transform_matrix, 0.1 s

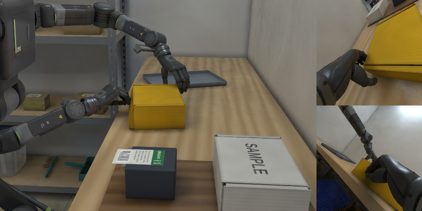R 419 44 859, 62 58 -53, 38 36 85, 0, tips 15 44 124, 21 54 126, 4 52 126, -12 48 120, -26 51 109. L 601 129 881, 11 -14 -98, -61 77 -18, 63, tips 15 -9 124, 19 -89 124, 5 -85 125, -12 -86 122, -28 -88 109. Base. Camera 590 -1313 1302, -3 95 -32, 100 3 1
right matrix: -0.681 0.385 0.623 0.419 0.732 0.362 0.577 0.044 -0.003 0.849 -0.528 0.859; gripper: 0.000; thumb: 0.015 0.044 0.124; index: 0.021 0.054 0.126; middle: 0.004 0.052 0.126; ring: -0.012 0.048 0.120; little: -0.026 0.051 0.109
left matrix: -0.783 -0.611 0.115 0.601 -0.622 0.770 -0.145 0.129 0.000 -0.185 -0.983 0.881; gripper: 0.063; thumb: 0.015 -0.009 0.124; index: 0.019 -0.089 0.124; middle: 0.005 -0.085 0.125; ring: -0.012 -0.086 0.122; little: -0.028 -0.088 0.109
base: 0.000 0.000 0.000

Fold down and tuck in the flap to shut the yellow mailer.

right matrix: -0.691 0.382 0.614 0.429 0.723 0.367 0.585 0.043 -0.001 0.848 -0.530 0.857; thumb: 0.015 0.048 0.123; index: 0.021 0.051 0.125; middle: 0.004 0.050 0.125; ring: -0.013 0.051 0.122; little: -0.028 0.054 0.109
left matrix: -0.791 -0.602 0.105 0.592 -0.611 0.780 -0.137 0.128 0.000 -0.172 -0.985 0.874; gripper: 0.060; thumb: 0.016 -0.009 0.124; index: 0.021 -0.084 0.125; little: -0.028 -0.087 0.109
